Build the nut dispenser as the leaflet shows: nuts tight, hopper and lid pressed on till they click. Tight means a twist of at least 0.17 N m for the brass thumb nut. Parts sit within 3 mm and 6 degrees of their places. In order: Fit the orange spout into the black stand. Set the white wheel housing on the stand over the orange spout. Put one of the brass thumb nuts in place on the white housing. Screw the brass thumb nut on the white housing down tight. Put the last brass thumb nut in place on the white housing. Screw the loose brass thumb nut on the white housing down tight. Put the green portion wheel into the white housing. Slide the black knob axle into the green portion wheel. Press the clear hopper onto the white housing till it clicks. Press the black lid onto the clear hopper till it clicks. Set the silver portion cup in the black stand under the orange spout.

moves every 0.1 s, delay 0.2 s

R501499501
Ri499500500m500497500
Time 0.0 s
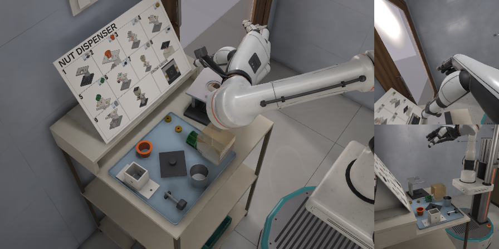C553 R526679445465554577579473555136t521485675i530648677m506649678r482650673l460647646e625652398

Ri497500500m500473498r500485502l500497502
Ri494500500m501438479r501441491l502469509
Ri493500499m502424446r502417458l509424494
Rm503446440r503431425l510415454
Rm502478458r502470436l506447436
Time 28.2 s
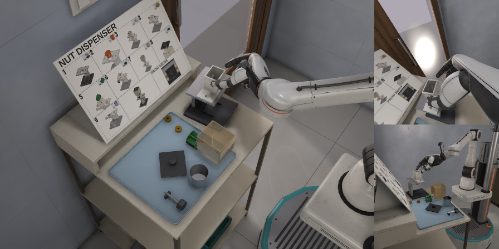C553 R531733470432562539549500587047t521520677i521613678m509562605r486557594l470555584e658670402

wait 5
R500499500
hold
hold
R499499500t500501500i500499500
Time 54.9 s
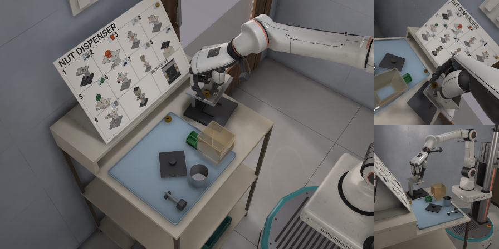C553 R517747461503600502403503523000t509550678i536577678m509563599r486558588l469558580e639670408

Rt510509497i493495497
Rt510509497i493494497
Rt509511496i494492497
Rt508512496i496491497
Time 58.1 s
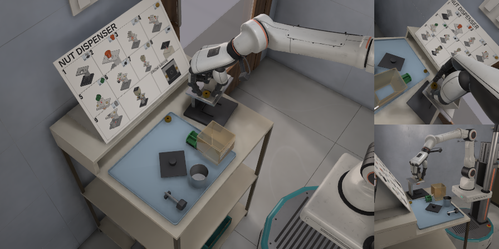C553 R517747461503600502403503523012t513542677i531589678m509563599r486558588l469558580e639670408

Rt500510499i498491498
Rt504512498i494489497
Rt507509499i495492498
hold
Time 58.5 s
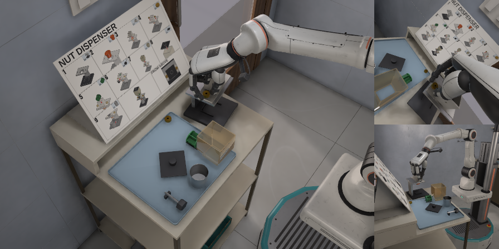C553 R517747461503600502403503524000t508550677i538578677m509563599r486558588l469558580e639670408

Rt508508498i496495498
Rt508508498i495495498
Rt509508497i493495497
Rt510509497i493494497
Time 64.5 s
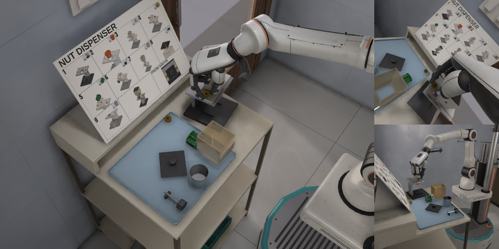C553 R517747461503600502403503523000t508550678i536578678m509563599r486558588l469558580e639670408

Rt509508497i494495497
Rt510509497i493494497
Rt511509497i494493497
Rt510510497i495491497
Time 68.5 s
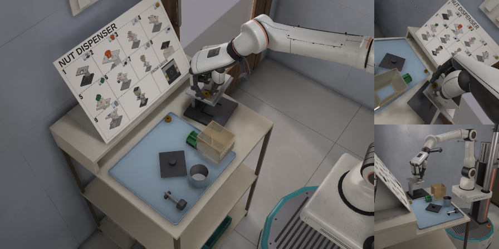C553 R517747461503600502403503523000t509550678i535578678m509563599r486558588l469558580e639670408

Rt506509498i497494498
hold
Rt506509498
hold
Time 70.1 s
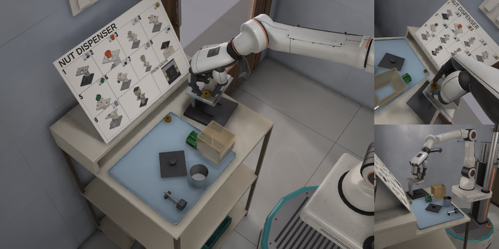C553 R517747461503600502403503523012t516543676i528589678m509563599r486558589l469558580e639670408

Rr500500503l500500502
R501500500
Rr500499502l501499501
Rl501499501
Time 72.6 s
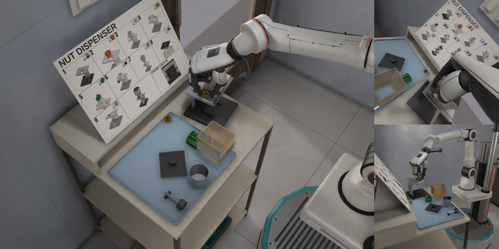C553 R517747461503600502403503523007t521546676i522586678m509562592r486558582l470558574e639670408

Rm500502498r500502499l500501499
hold
hold
Rr499502499
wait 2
Rt501508498i501492498m500500501r500499501l500500501
Rt500498500i500502500m500500503r500499503l500499502
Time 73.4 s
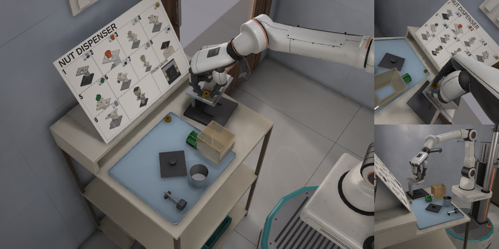C553 R517747461503600502403503523008t521546676i522586678m510564589r485560580l469560572e639670408

Rt499495500i501505500m500499504r500499503l501499503
Rt494496500i506503500m500499504r500499503l501499503
Rt488501500i512499500m500500503r500499503
Rt484507500i515494500m500500503l501500502
Rt487509500i512492500r500500502
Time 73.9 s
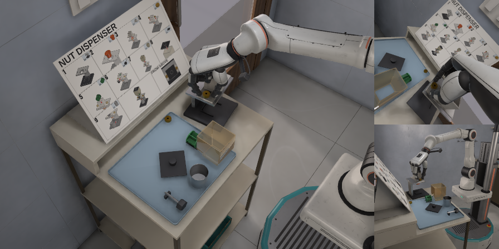C553 R517747461503600502403503523013t515542676i529590678m510563594r486559584l469558576e639670408

Rt494509499i504492499m500500502r500500502l501500502
Rt500510499i497490498
Rt505512498i494489497m500500501
Rt506510499m500500501r500500501
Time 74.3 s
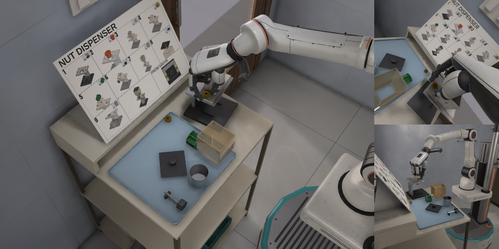C553 R517747461503600502403503524002t507549677i539581678m510563596r486559586l469558578e639670408

Rt506508498i496495498l500500501
Rt507508498i496496498m500500501
Rt508508498i495496498
Rt510508497i494496497r500500501
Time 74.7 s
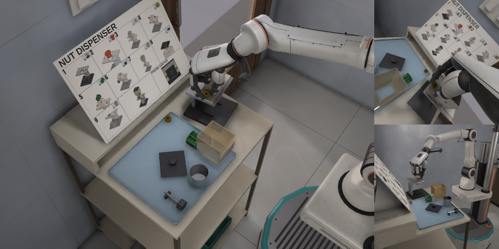C553 R517747461503600502403503523000t509550677i535578678m510563597r486559587l469558579e639670408

Rt511509497i494495498
Rt511510496i494494497
Rt509511496i494492497m500500501
Rt507511496
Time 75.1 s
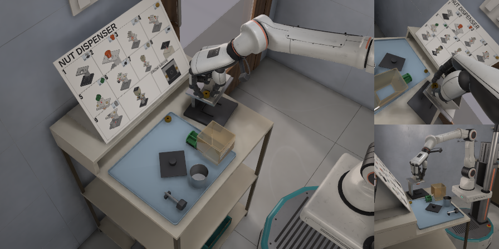C553 R517747461503600502403503523006t518546677i528584678m510563598r486559588l469558579e639670408

Rt501499499i496501500
Rt499497500i498504500
Rt499495500i499506500
R501499501t496497500i503504500
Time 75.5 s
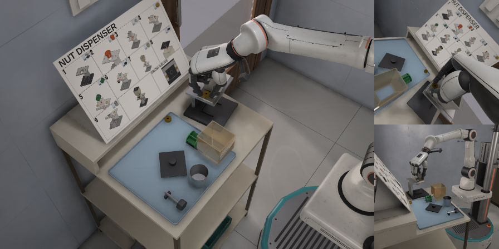C553 R517747461503600502403503523009t522545676i522586678m510563599r486559588l469558579e639670408

Rt490500500i510500500
Rt485505500i515495500
Rt485508500i514492500
Rt491509500i507492500
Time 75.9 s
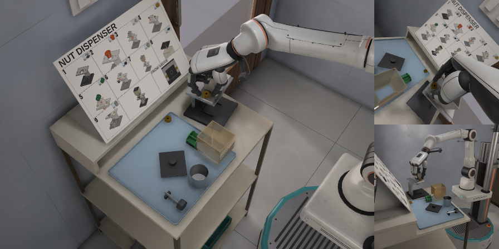C553 R517747461503600502403503523013t514542677i529590678m510563599r486559588l469558579e638670408

Rt498510499i500491499
Rt503512498i495489498
Rt505513497i494489497
Rt506509498i495494498
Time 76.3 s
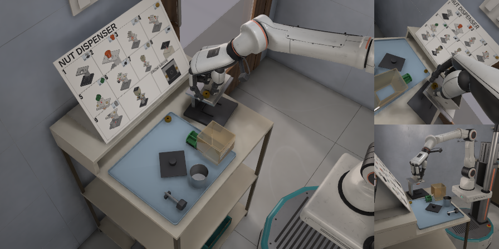C553 R517747461503600502403503524000t508549678i538579678m510563599r486559588l469558579e639670408

Rt507508498
Rt508508498i495495497
Rt510508497i495495497
Rt510508497i494495497
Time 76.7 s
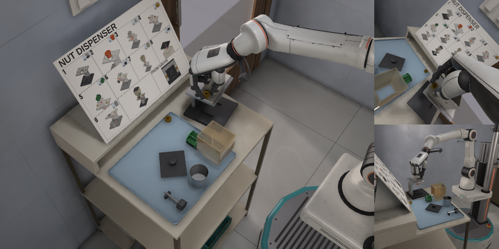C553 R517747461503600502403503523001t510549677i534580678m510563599r486559588l469558579e639670408

Rt511509497i494494497
Rt510510497i494492497
Rt509511497i495491497
Rt506512496
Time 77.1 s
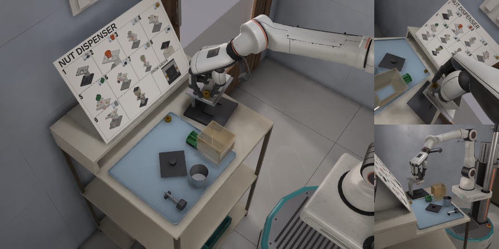C553 R517747461503600502403503523007t519546677i526585678m510563599r486559588l469558579e638670408

Rt500498499i498503500
Rt498495499i499506500
Rt496496500i501505500
Rt491499500i506502500
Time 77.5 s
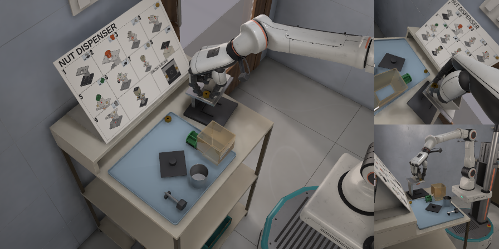C553 R517747461503600502403503523010t523544677i523587678m510563599r486559588l469558579e638670408

Rt486503500i513497500
Rt484508500i515493500
Rt489509500i511492500
Rt495509499i503492499
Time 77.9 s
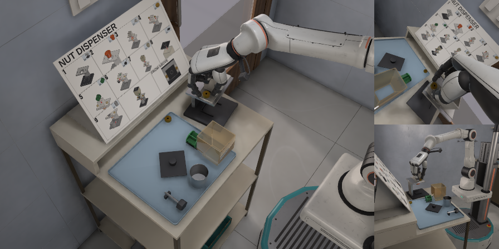C553 R517747461503600502403503523009t510545677i536587678m510563599r486559588l469558579e638670408

Rt501511498i496490498
Rt505513498i494489497
Rt506509498i495493498
Rt507508498i496495498
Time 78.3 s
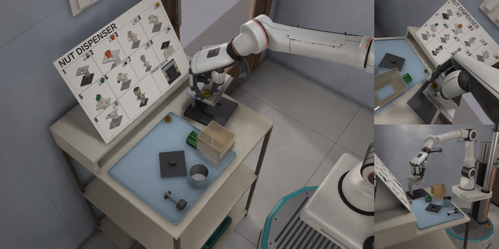C553 R517747461503600502403503524000t508550678i537577678m510563599r486559588l469558579e639670408

Rt507508498i495495498
Rt508508498i495495498
Rt509509497i494495497
Rt510509497i494495497
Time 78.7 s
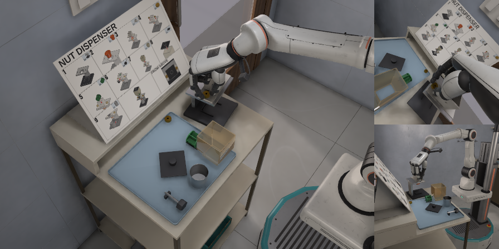C553 R517747461503600502403503523002t511548678i533580678m510563599r486559588l469558579e639670408

Rt510510496i494494497
Rt509511496i495492497
Rt507512496i496491497
Rt501500499i497502500
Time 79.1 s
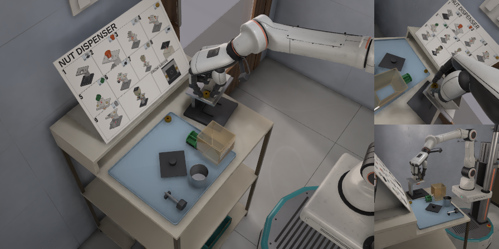C553 R517747461503600502403503523007t519546677i526584678m510563599r486559588l469558579e638670408

Rt499497499i499505500
Rt498496499i500506500
Rt495497500i504504500
Rt488501500i510500500
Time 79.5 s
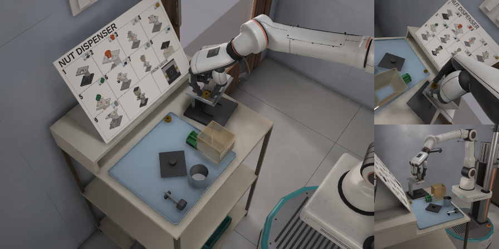C553 R517747461503600502403503523012t521543676i523589678m510563599r486559588l469558579e638670408

Rt484506500i515494500
Rt485509500i513492500
Rt493509500i506492500
Rt499510499i499491499
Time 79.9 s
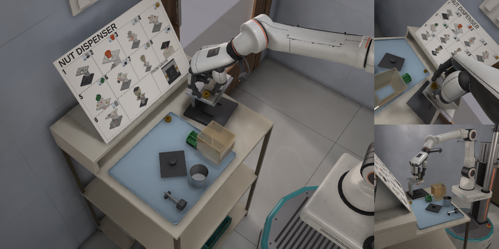C553 R517747461503600502403503523007t509546677i538585678m510563599r486559588l469558579e638670408

Rt504513498i494489497
Rt507510499
Rt506509498
Rt507509498i496495498
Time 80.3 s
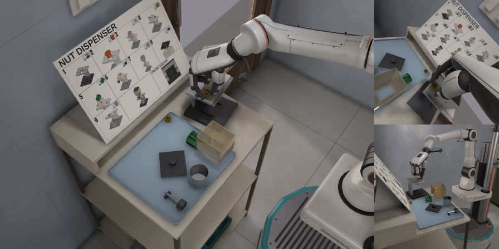C553 R517747461503600502403503524000t509550678i536578678m510563599r486559588l469558579e639670408

Rt508509498i495495498
Rt509508497i494495497
Rt510509497i493495497
Rt510510496i493494497
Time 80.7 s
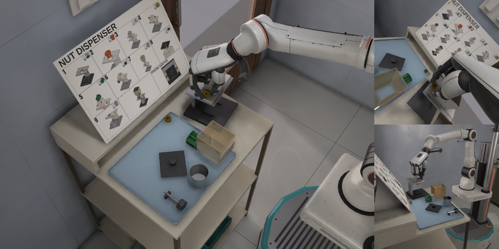C553 R517747461503600502403503523003t512548678i533581678m510563599r486559588l469558579e639670408

Rt509510496i494492497
Rt508511496i496491497
Rt503500499i497501500
Rt500498500i498503500
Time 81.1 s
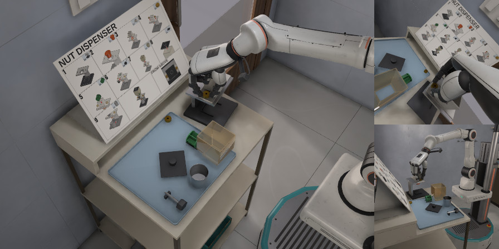C553 R517747461503600502403503523007t521546677i523585678m510563599r486559588l469558579e638670408

Rt499496500i500505500
Rt497497500i502504500
Rt491499500i508501500
Rt485504500i513497500
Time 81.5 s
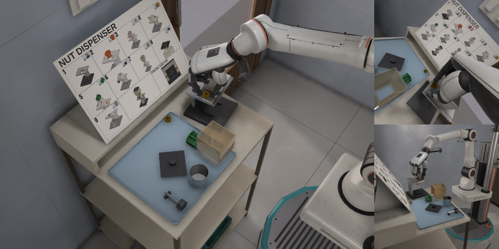C553 R517747461503600502403503523013t521542677i523590678m510563599r486559588l469558579e638670408

Rt484508500i515493500
Rt490509500i509492500
Rt496510499i501491499
Rt502511498i495489498
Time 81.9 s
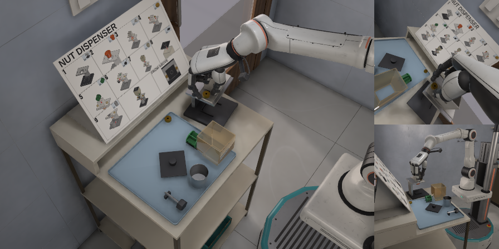C553 R517747461503600502403503523005t508548678i540584678m510563599r486559588l469558579e638670408

Rt505513497i494489497
Rt506509498i496494498
Rt507508498i496494498
Rt508508498i496495497
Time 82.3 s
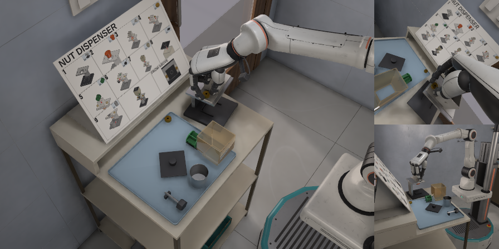C553 R517747461503600502403503523000t508550677i536578678m510563599r486559588l469558579e639670408

Rt509508497i495495497
Rt510508497i494495497
Rt510509497i493494497
Rt509510497i493493497
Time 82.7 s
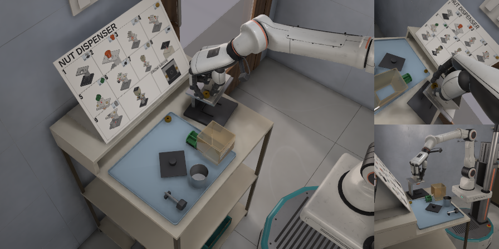C553 R517747461503600502403503523004t514547677i532582678m510563599r486559588l469558579e638670408

Rt508511496i495491497
Ri497491497
Rt501499499i498502500
Rt499496499i499505500
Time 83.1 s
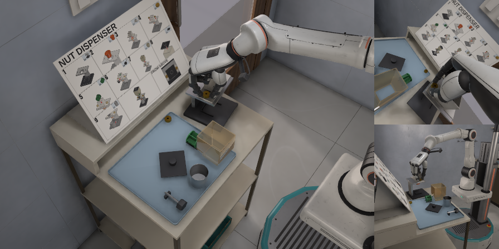C553 R517747461503600502403503523008t522545677i524585678m510563599r486559588l469558579e638670408

Rt498496499i500506500
Rt493498500i505503500
Rt487502500i511499500
Rt484507500i515494500
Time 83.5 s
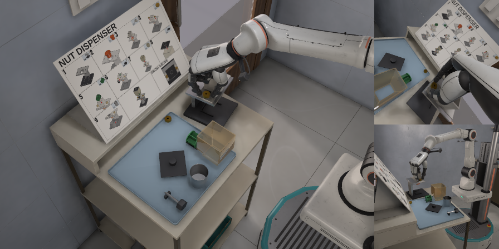C553 R517747461503600502403503523014t521541676i523590678m510563599r486559588l469558579e638670408

Rt487509500i513492500
Rt494509500i505491500
Rt500511499i497490498
Rt504513498i493488497
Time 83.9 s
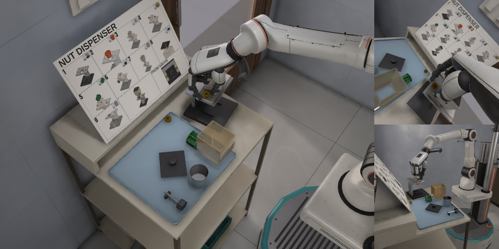C553 R517747461503600502403503523005t508547677i540584678m510563599r486559588l469558579e638670408

Rt507510498i495493498
hold
Rt507508498i496496498
Rt508508498i495496498
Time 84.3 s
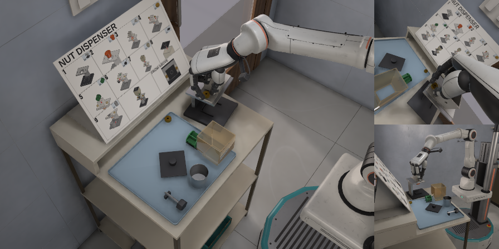C553 R517747461503600502403503523000t509550678i536578678m510563599r486559588l469558579e639670408

Rt510508497i494496497
Rt510509497i493495497
Rt510510496i493494497
Rt509511496i495492497
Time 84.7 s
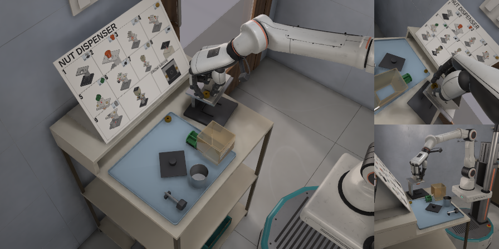C553 R517747461503600502403503523005t515546677i530583678m510563599r486559588l469558579e638670408

Rt507512496i497491497
Rt501500499i497502500
Rt499497499i498505500
Rt499496500i499506500
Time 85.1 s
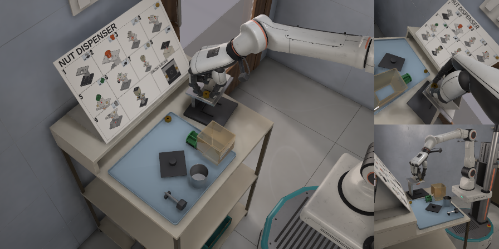C553 R517747461503600502403503523007t522546677i523585678m510563599r486559588l469558579e638670408

Rt496497500i503504500
Rt490500500i509500500
Rt484505500i514495500
Rt485508500i514492500
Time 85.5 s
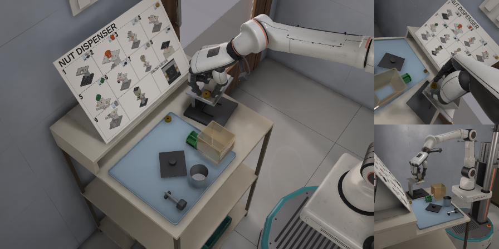C553 R517747461503600502403503523014t517542676i526590678m510563599r486559588l469558579e638670408

Rt492509500i508492500
Rt497510499i500491499
Rt503512498i495489498
Rt505513497i494489497
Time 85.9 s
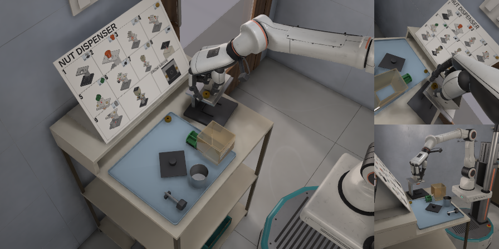C553 R517747461503600502403503524003t507548678i540582678m510563599r486559588l469558579e638670408

Rt506509498i496494498
Rt507508498
Rt508508498i495495497
Rt509508497i494495497
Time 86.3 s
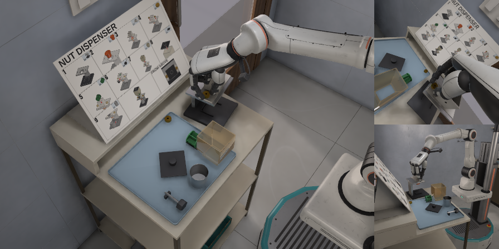C553 R517747461503600502403503523000t508550677i536578678m510563599r486559588l469558579e639670408

Rt510508497i493495497
Rt511509497i494494497
Rt510510497i494493497
Rt508511497i495491497
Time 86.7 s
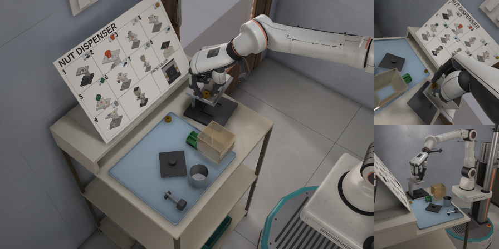C553 R517747461503600502403503523005t514547677i529583678m510563599r486559588l469558579e638670408

Rt506512496
Rt500498499i498503500
Rt498495499i499505500
Rt496496500i501505500
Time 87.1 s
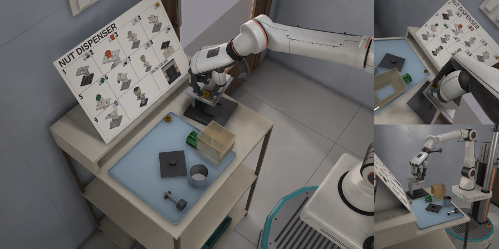C553 R517747461503600502403503523008t523545677i522586678m510563599r486559588l469558579e638670408

Rt492499500i507502500
Rt486503500i513497500
Rt484508500i515493500
Rt488509500i510492500
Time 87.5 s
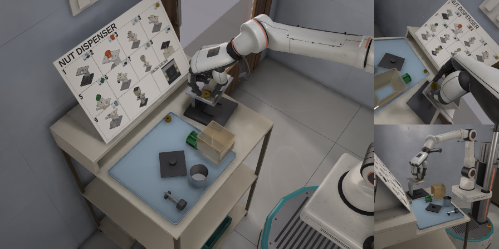C553 R517747461503600502403503523014t517542676i527590678m510563599r486559588l469558579e638670408

Rt495509499i503492499
Rt501511498i496490498
Rt505513498i494489497
Rt507509499i496493499
